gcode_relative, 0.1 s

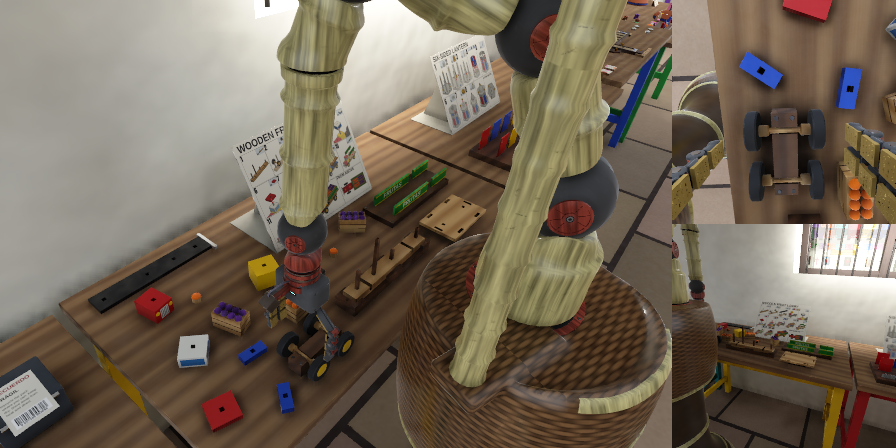R 298 254 92, 0 0 -100, 96 29 0, 126. Base. Camera -237 570 871, 64 -46 -62, -55 -83 4

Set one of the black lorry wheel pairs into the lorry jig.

G91 G1 X0.9 Y-1.2 Z-5.2
